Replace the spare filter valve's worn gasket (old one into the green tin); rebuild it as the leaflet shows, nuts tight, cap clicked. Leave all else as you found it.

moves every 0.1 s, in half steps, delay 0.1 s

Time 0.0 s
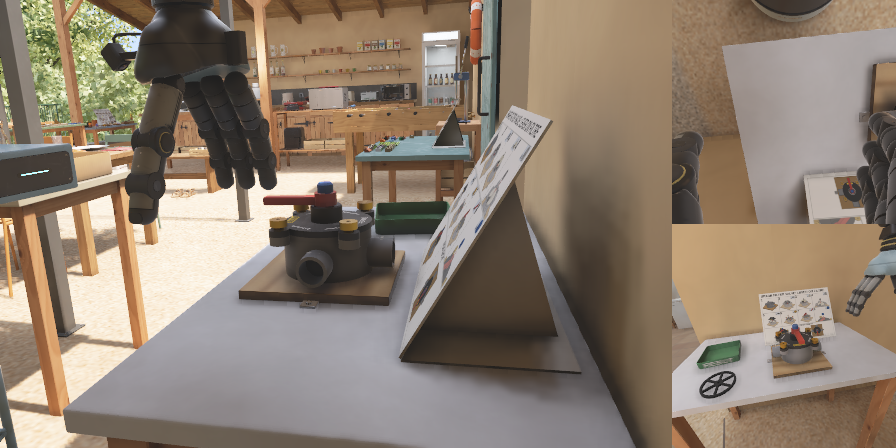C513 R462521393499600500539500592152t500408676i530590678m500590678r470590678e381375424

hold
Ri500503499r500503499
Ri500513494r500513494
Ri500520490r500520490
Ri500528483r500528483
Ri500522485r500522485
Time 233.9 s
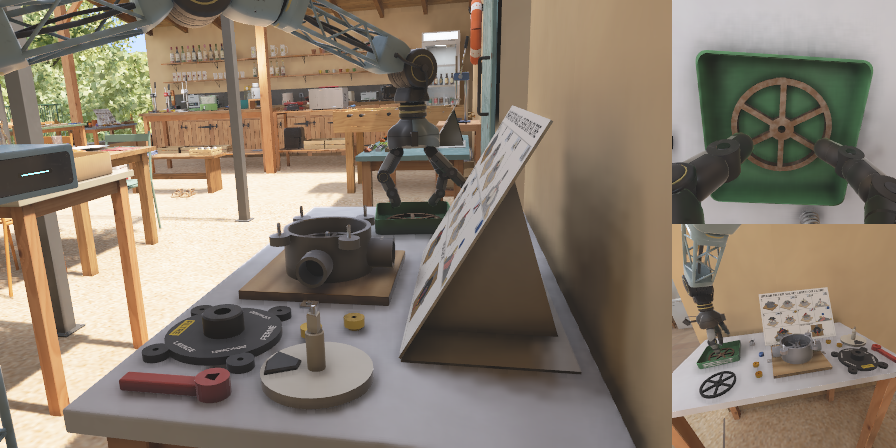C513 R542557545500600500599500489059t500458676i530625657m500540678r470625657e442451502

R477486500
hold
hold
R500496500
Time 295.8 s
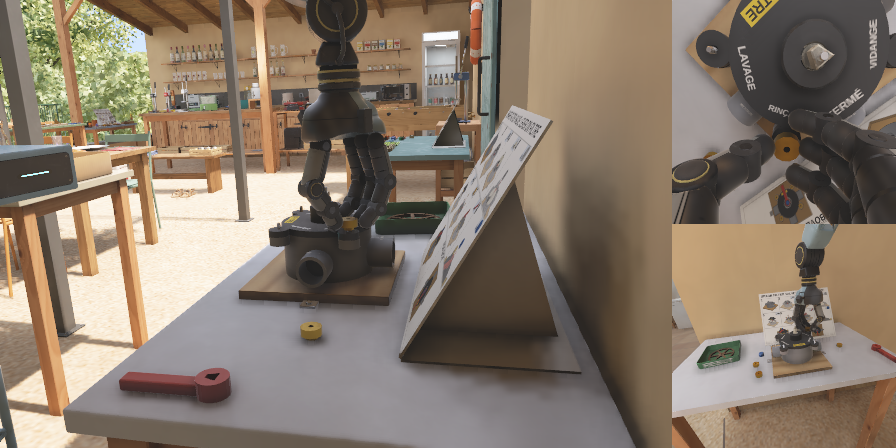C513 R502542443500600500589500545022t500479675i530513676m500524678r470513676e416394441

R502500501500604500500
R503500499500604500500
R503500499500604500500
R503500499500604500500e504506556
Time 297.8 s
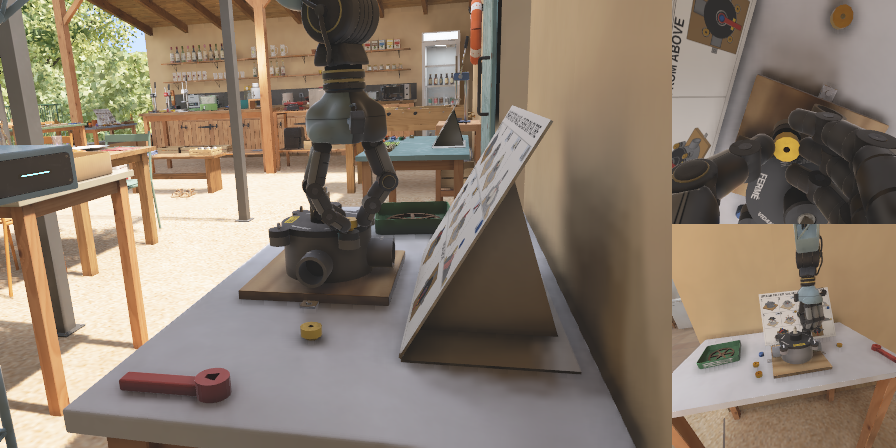C513 R503542443500600500400500500022t500479675i530513676m500524678r470513676e420406490

hold
hold
hold
hold
R500500500501498498500t500505498m500492498
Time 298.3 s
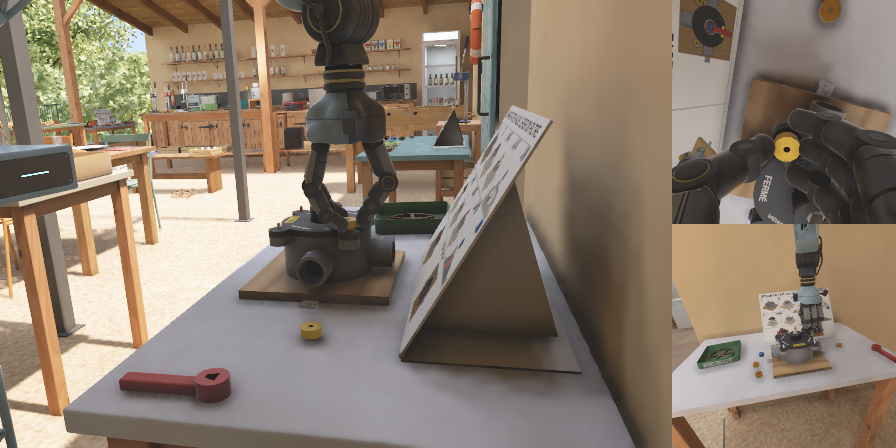C513 R503542443500600500400500505022t500479675i530513676m500524678r470513676e421407491

R500500500501490498500t500501500m500499500
R500500500500458500500t500499500i500501500m500501500r500501500
R499502502498424499500t500499500
R499500502498402499500t500499500i500502500m500501500r500502500
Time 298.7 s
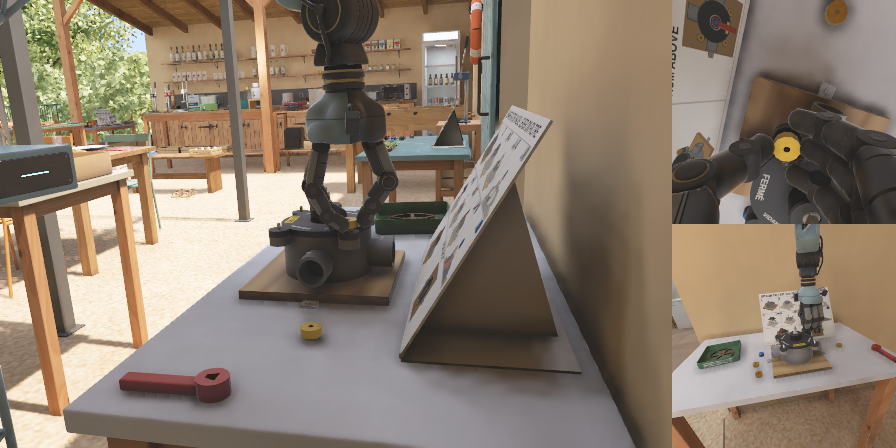C513 R503542443500600500400500493024t500478676i530513676m500526679r470513676e420406489

R497498501500398500500t500499500i500502500r500502500
R499498502500396500500t500495499i500506500m500504499r500506500
R499500502500396500500t500492499i500510501m500505499r500510501
R497500501498396499500t500493500i500511502m500503500r500510502
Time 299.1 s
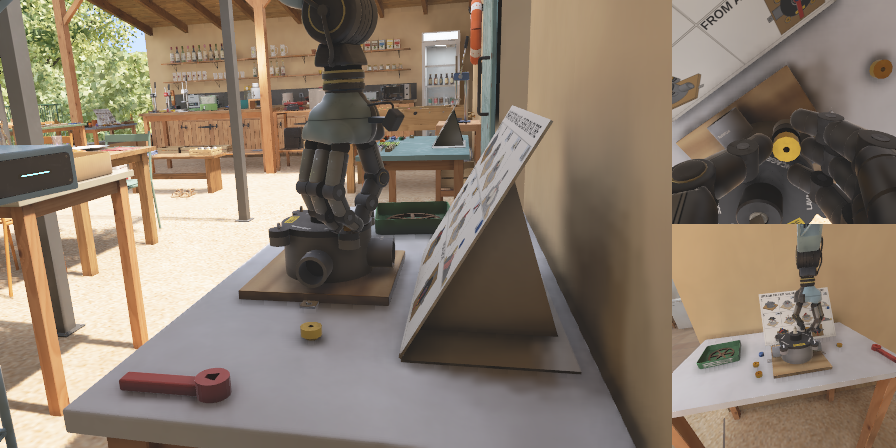C513 R503542443500600500428500431028t500476676i530515676m500527679r470516676e419401480

R497500501500396500500t500496500i500508502r500508502
R497500501500398500500m500498500
R498498499500398500500i500502501m500497500
R497498498500396500500
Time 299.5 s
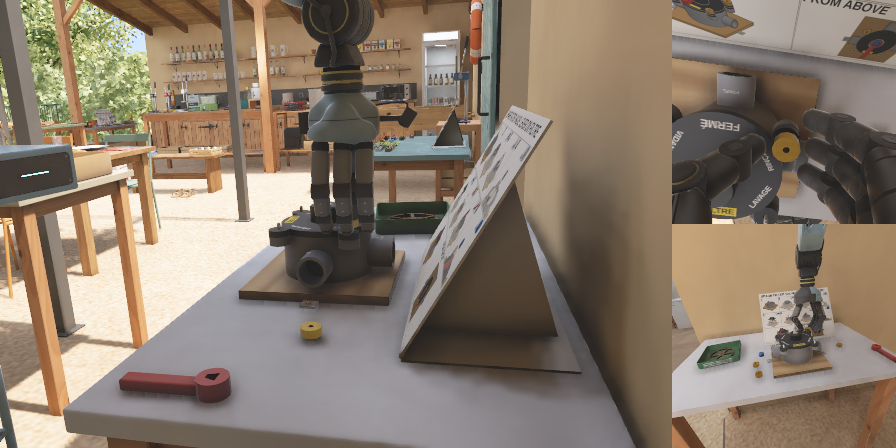C513 R503542443500600500493500400037t500470675i530526678m500530678r470526678e418398470

R497498498500396500500i500501500
R498500499500398500500i500501500e497492459
R498500499500398500500
R498500499500396500500
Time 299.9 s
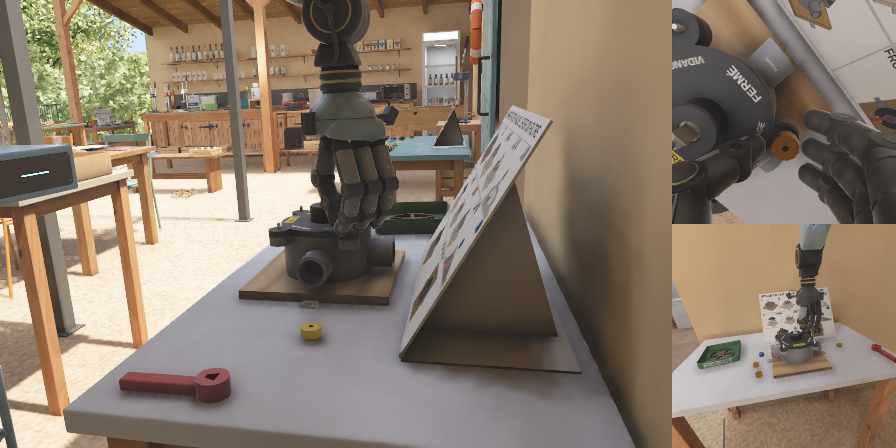C513 R502542443500600500561500421035t500470675i530527678m500528678r470527678e417395461

R500500496500396500500
R499498497500396500500
R500500500500398500500
R499500497500398500500
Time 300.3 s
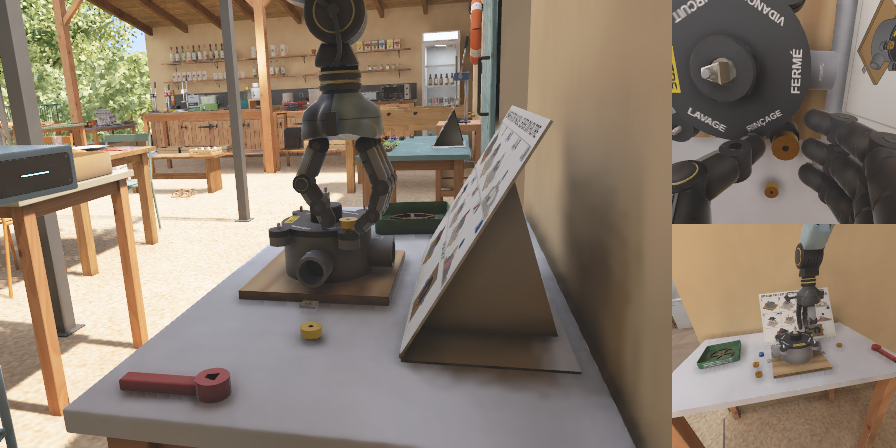C513 R502542443500600500598500482035t500470675i530527678m500528678r470527678e417394451

R500500496500398500500
R500500496500396500500
R501500498498396499500
R501500498498396499500
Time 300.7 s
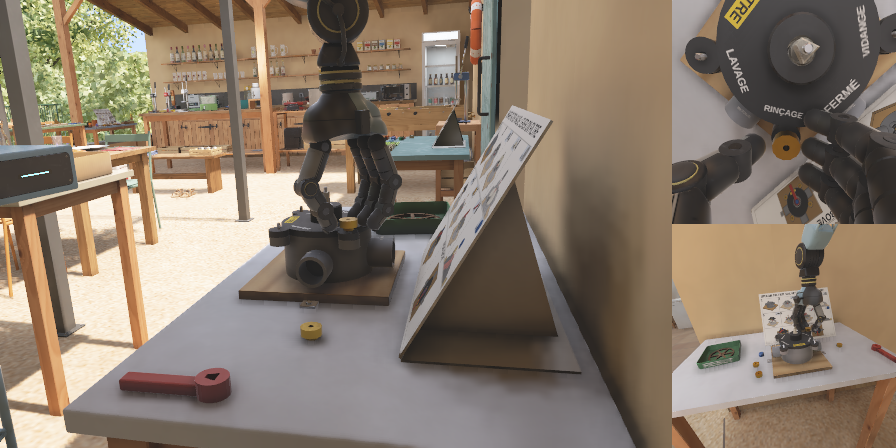C513 R502542442500600500585500552035t500470675i530527678m500528678r470527678e417394441

R502500501500398500500
R501500498499398502500
R501500498499398502500
R502500501500396500500
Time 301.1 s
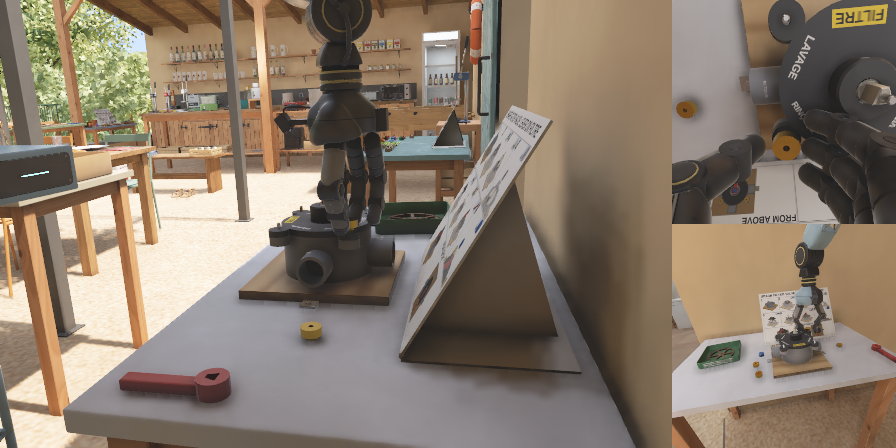C513 R502542442500600500529500596035t500470675i530527678m500528678r470527678e416396432

R502500501500396500500
R500500500500396500500e501512459
R502500501500398500500
R502500501500398500500
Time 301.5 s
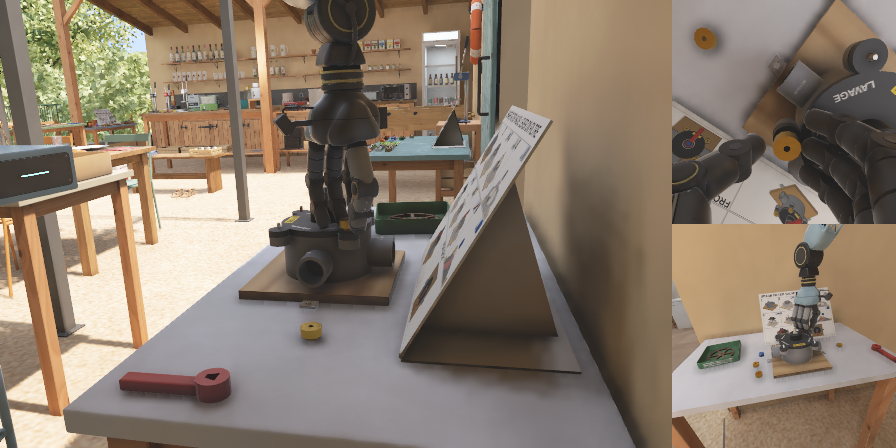C513 R503542442500600500457500591035t500470675i530527678m500528678r470527678e417398423

R502500501500396500500
R499502502500402500500
R499502502500438500500
R500500500500476500500
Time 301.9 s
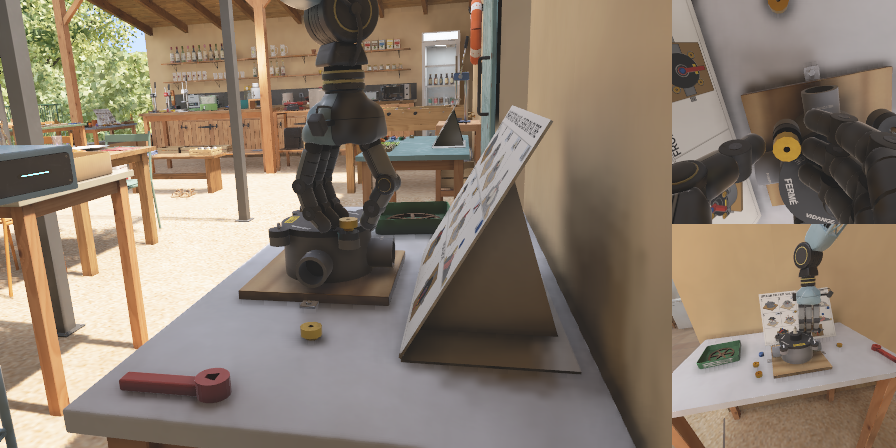C513 R503542443500600500408500540035t500470675i530527678m500528678r470527678e417402413

hold
hold
hold
hold
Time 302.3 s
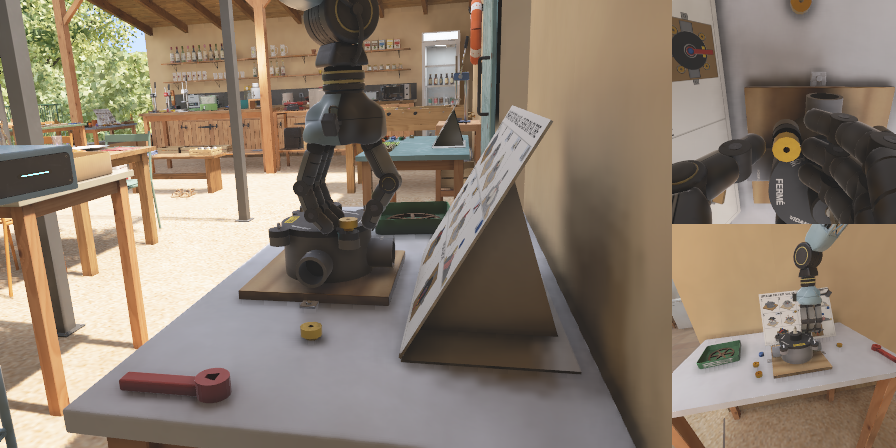C513 R503542443500600500405500530035t500470675i530527678m500528678r470527678e417402412

Rt500501500i500498500m500498499r500499500
R501500498500502500500t500504500i500495500m500494499r500496500
R501500498500504500500t500508500i500492500m500491500r500492500
R502500501500504500500t500510500i500494500m500501500r500490500
R502500501500504500500t500509501i500495500m500501500r500496501
R501500498500510500500t500504500i500495500r500496500
